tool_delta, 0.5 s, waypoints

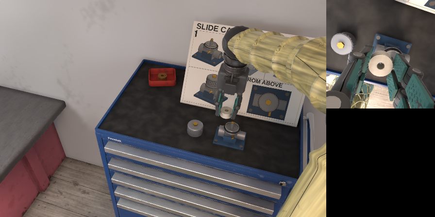R 191 637 692, -1 100 0, 94 1 -33, 35. Base. Camera 762, -1 68 74, 100 1 0

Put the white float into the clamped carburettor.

R493527512499500500496 B500500500
